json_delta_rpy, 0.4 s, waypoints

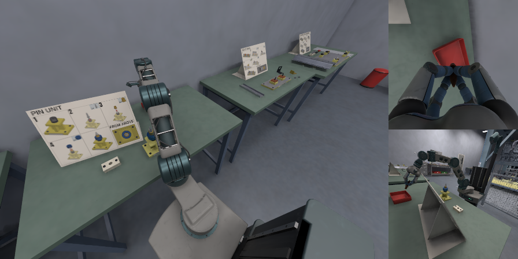R 754 -265 154, 44 -17 -88, 26 -92 31, 9, tips 0 -14 156, 14 0 157, 0 14 157, -14 0 157. Base. Camera -5 104 627, 47 -51 -72, -74 -68 0

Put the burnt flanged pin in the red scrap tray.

{"arm": {"position": {"x": 65.1, "y": -35.4, "z": -47.2}, "rotation": {"roll": -4.4, "pitch": -5.0, "yaw": 3.4}, "grip": 0.00, "thumb": {"thumb_x": 0.0, "thumb_y": 25.4, "thumb_z": -16.8}, "index": {"index_x": -40.0, "index_y": 1.0, "index_z": -33.0}, "middle": {"middle_x": 0.0, "middle_y": -41.3, "middle_z": -34.5}, "ring": {"ring_x": 40.0, "ring_y": 1.0, "ring_z": -33.0}}, "base": {"forward": -0.1, "left": 0.0, "turn_left": 0.0}}
